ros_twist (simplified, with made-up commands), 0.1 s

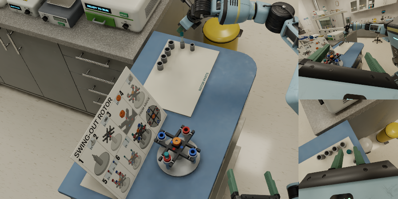R 553 -707 1038, 40 -36 -84, -68 -74 0, 32. L 425 116 1226, 6 -100 -7, -93 -3 -37, 110. Base. Camera 616 591 2296, 7 -59 -81, -99 4 -11

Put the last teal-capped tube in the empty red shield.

right_twist: {linear: {x: 0.007, y: 0.011, z: -0.061}, angular: {x: 0.00, y: 0.00, z: 0.00}}
right_gripper: {position: 0.032}
left_twist: {linear: {x: 0.000, y: 0.000, z: 0.000}, angular: {x: 0.00, y: 0.00, z: 0.00}}
left_gripper: {position: 0.110}
cmd_vel: {linear: {x: 0.000, y: 0.000}, angular: {z: 0.00}}
